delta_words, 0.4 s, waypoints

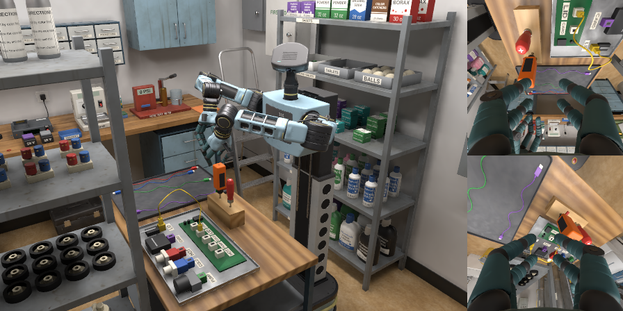R -122 590 1473, -10 95 -29, 90 -4 -43, 26, tips 19 -21 131, 19 21 131, -19 20 131, -19 -20 131. L -84 587 1310, -24 88 41, -86 0 -50, 40, tips 18 28 131, 19 -28 131, -19 -28 131, -19 28 131. Base. Camera 884, -1 40 91, 100 2 0

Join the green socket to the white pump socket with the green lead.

R right 0 open 1t500500500i500500499m500500500r500500500 L right 0 tipaway 0 open 1t500500500i500500500m500500500r500500500 B502490372
